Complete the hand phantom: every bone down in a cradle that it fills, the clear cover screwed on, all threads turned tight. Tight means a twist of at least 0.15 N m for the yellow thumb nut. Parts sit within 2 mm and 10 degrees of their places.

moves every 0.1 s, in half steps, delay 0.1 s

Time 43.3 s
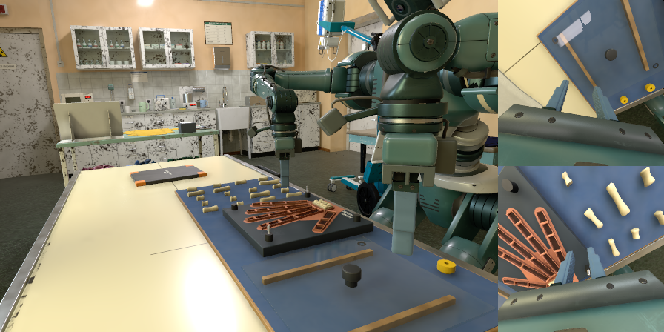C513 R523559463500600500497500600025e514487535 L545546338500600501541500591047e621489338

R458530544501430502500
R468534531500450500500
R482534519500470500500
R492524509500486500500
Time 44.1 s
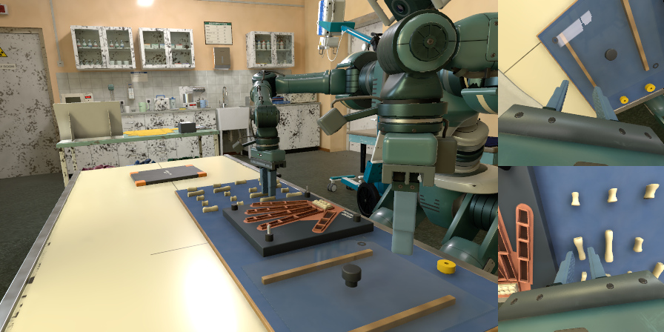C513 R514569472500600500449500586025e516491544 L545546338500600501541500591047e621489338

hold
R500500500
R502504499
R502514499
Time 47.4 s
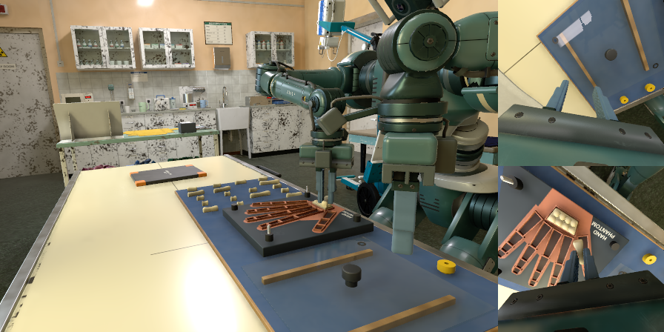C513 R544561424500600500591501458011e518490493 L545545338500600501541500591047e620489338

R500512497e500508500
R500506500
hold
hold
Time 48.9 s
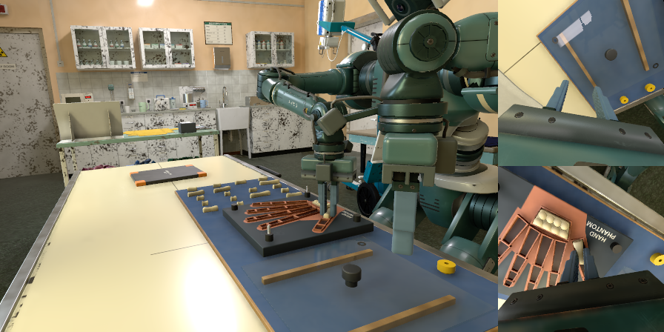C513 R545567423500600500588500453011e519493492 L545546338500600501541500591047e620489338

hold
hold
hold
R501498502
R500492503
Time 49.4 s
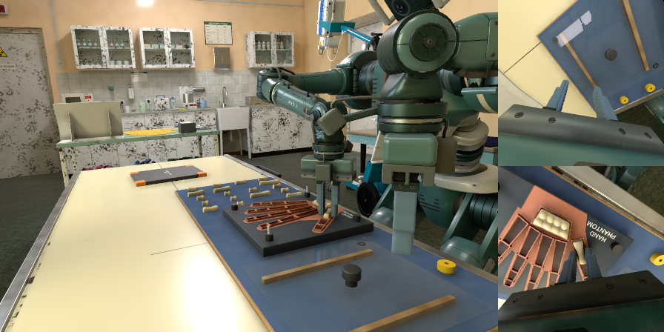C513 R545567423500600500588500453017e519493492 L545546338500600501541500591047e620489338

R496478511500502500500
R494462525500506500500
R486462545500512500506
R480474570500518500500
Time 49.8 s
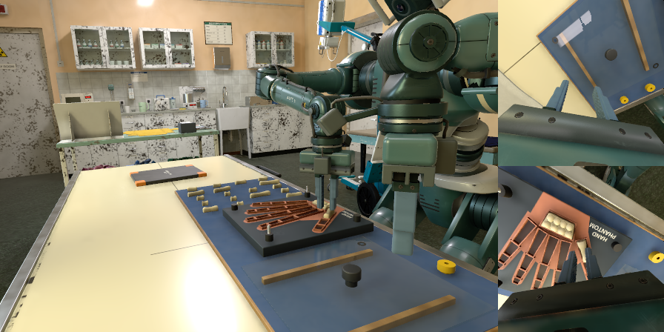C513 R544562426500600500588500452017e517491495 L545546338500600501541499591047e621489338

R474488592500522500500e479480593
R469494603500524500500e485482601
R468498608500526500500e492492610
R468500611500528500500e502494616
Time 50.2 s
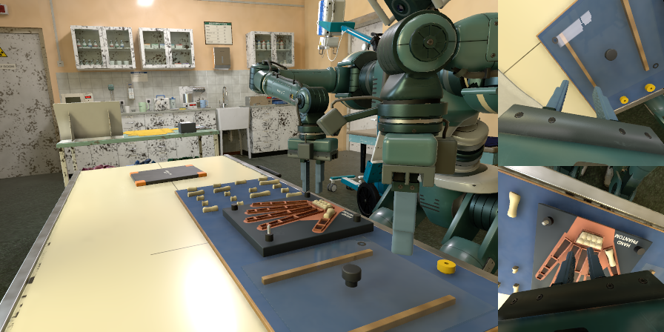C513 R538559445500600499579500438023e513486514 L545546338500600501541499591047e620489338

R468502611502528499500
R468500608502526499500
R467500609502526499500
R467500609500526500500
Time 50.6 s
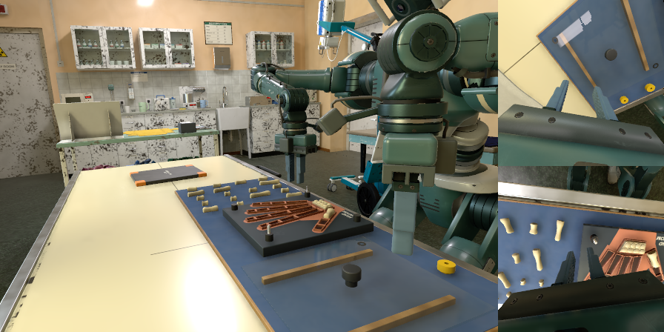C513 R530559472500600499562500422023e518486548 L545546338500600501541499591047e621489338

R470502610501526502500e555502614
R468502608503526500500e564502609
R466504608502528499500e574510602
R468510608502528499500e579516593
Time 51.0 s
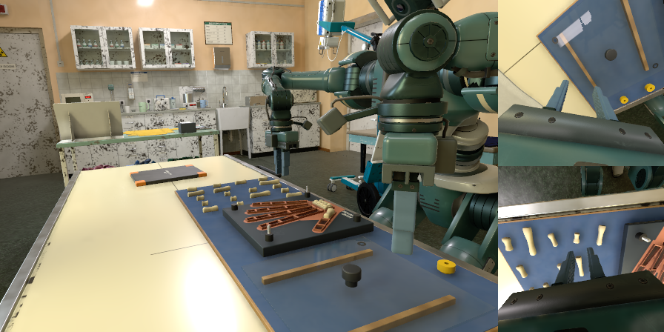C513 R524559493499600499548500412023e528487567 L545546338500600501541499591047e620489338

R471518599501524502500e573516571
R475530581501520502500
R481536559500514500500
R489534536502508499500
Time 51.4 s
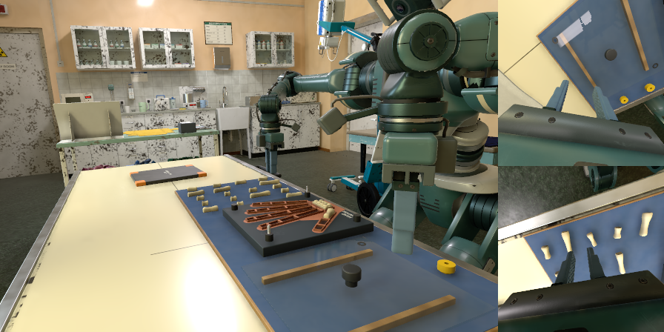C513 R517564515500600499529500404023e545492584 L545546338500600501541500591047e621489338

R495526516
R498516504501502502500
R500506500
hold
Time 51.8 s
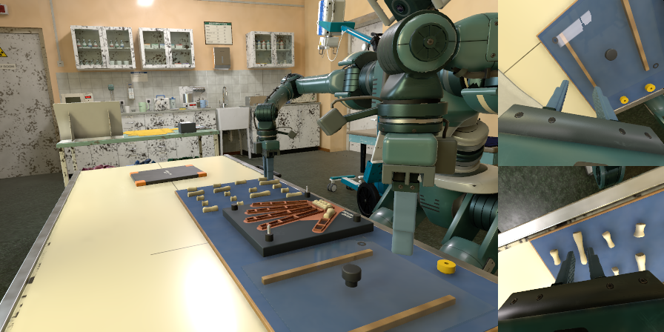C513 R516569519500600500527500404023e546492585 L545546338500600501541500591047e621489338

hold
R500510500
R499518498500500500497
R499518498
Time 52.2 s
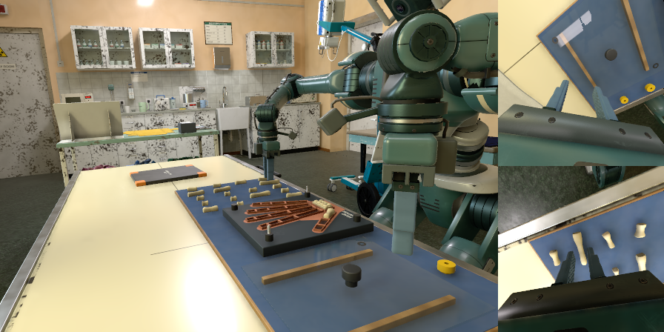C513 R516570519499600500527500404023e546492585 L545546338500600501541500591047e620489338

R500512500500500500496
R500508500
R500504500500500500489
hold
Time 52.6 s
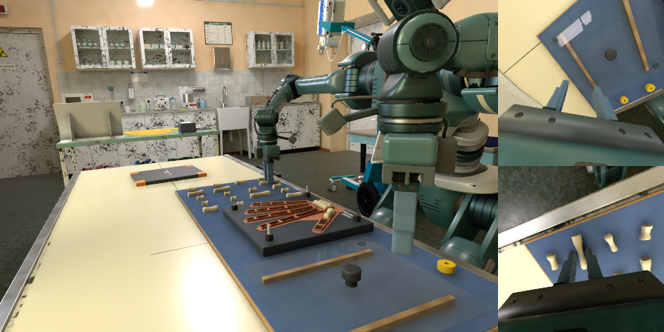C513 R516573518499600500527500404019e545493584 L545546338500600501541500591047e620489338

hold
hold
hold
R499492498
R501482494
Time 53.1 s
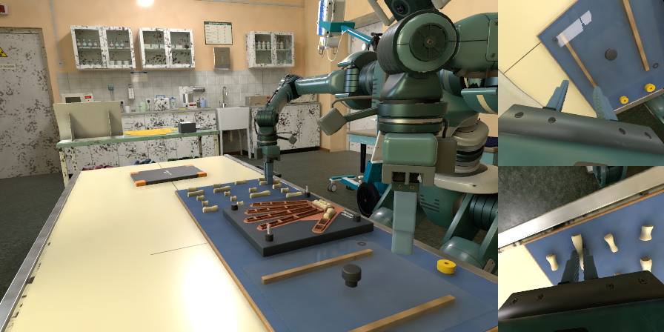C513 R516573518499600500527500404010e545493584 L545546338500600501541500591047e620489338

R504462479500498500500
R509444458500496500500
R513444430500494500500
R518456407500492500500e431474434
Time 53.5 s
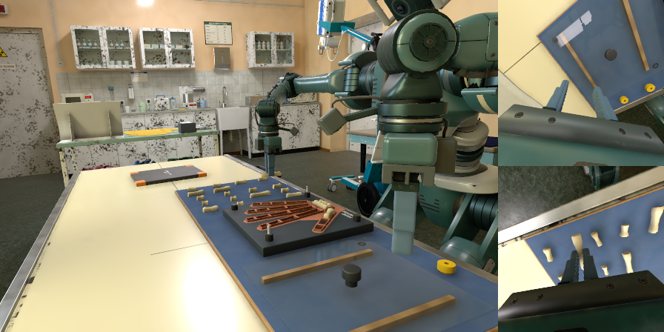C513 R517563512499600500528500404010e543491583 L545546338500600501541500591047e620489338

R520476390500490500500e418474414
R522492382500488500500e417484395
R523500380499488498500e426488383
R523500380499488498500
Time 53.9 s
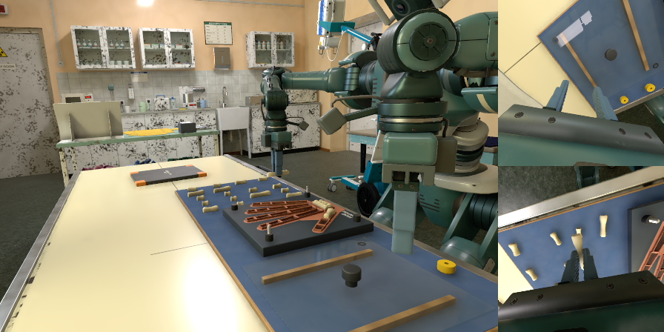C513 R523559485499600500537500407010e522486558 L545546338500600501541500591047e620489338

R523500380500490500500
R523500380498490501500
R523500380498488501500e475502376
R522500379500488500500e487496375
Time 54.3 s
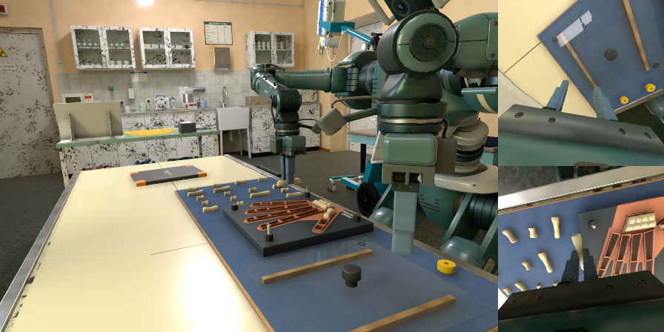C513 R527559462499600500544501410010e515486537 L545546338500600501541500591047e620489338

R522500382500488500500
R521500387497490500500
R518504407497492500500
R515510429498492501500
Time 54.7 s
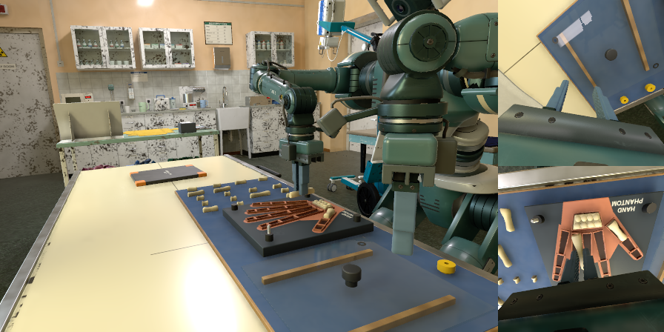C513 R532559436500600500551500414010e514487510 L545546338500600501541500591047e620489338

R507518455
R503522478500498500500
R500516493
R500510500
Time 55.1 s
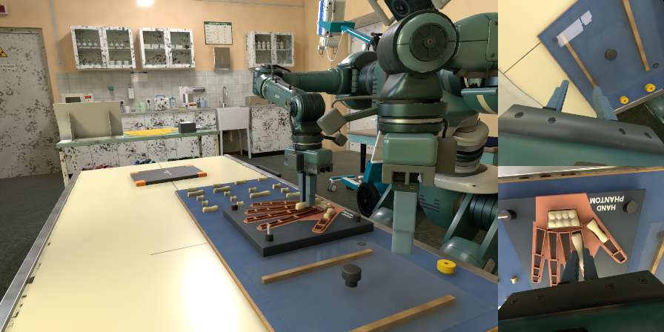C513 R534563428500600501553501415010e516490499 L545546338500600501541500591047e620489338

hold
hold
hold
R500506500
R500512500
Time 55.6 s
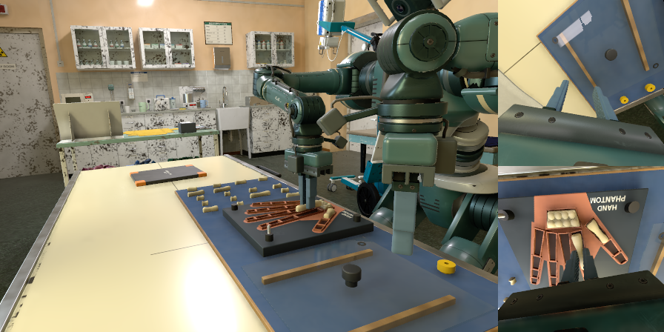C513 R534564428500600500553500415010e516491499 L545546338500600501541500591047e620489338

R500516500
R500512500e500502500
R500508500e500498500
R500504500e500498500
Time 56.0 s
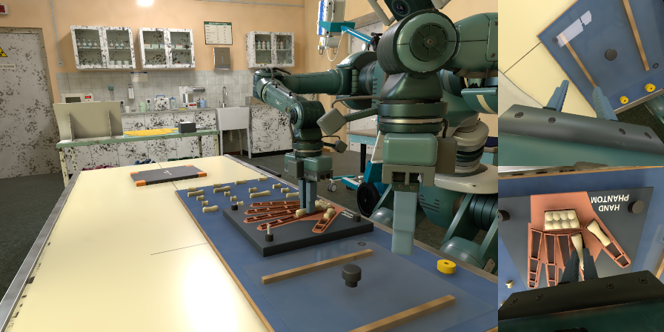C513 R534566428500600500553500415010e516493499 L545546338500600501541500591047e620489338

R500502500
hold
hold
R500500500500500500506
hold
